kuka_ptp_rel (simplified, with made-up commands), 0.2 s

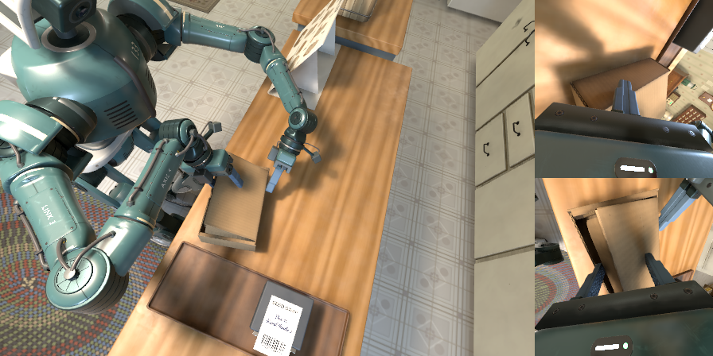R joints 97 36 -93 132 69 -86 -2, 391 -84 109, 43 6 -90, 89 13 43, 71. L joints 78 24 -85 77 120 -60 42, 505 -34 65, -14 -72 -68, 10 -70 71, 0. Torso joints 304. Base. Camera 543 -373 762, -7 46 -88, 95 31 9

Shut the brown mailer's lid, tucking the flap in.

R: PTP_REL {A1 -0.54, A2 -0.42, A3 0.32, A4 -1.24, A5 3.97, A6 -0.51, A7 -1.30}
R: GRIP(83.4)
